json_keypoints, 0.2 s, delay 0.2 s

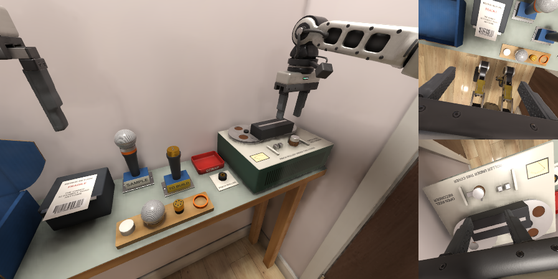R 457 -441 956, 0 0 -100, 5 100 0, 55. L 381 132 1049, 0 0 -100, 0 -100 0, 110. Base. Camera 123 -35 1133, 80 -34 -50, -39 -92 0
{"right": {"points": [456.5, -440.2, 1076.2, 454.5, -478.4, 956.3, 458.6, -403.1, 956.0]}, "left": {"points": [381.2, 132.2, 1169.4, 381.4, 67.2, 1049.5, 381.2, 197.2, 1049.4]}, "base": [0.0, 0.0, 0.000]}

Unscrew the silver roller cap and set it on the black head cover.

{"right": {"points": [436.6, -447.0, 1070.2, 409.9, -468.9, 950.3, 463.0, -425.8, 950.1]}, "left": {"points": [381.3, 132.1, 1169.5, 381.5, 67.1, 1049.5, 381.3, 197.1, 1049.5]}, "base": [-0.1, 0.0, 0.000]}
